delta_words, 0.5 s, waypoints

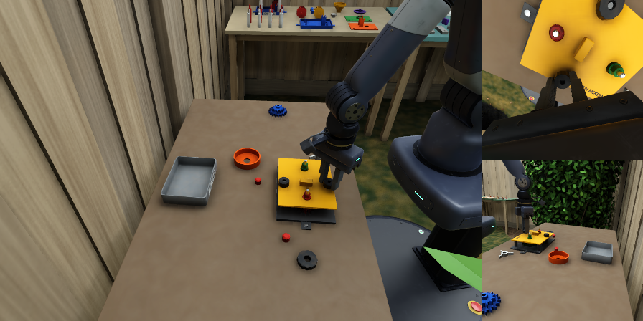R 212 552 577, 0 100 0, -65 0 76, 26. Base. Camera 617, -1 64 77, 100 2 0

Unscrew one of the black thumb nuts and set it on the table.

R right 0 ccw 28 close 26 B500500500
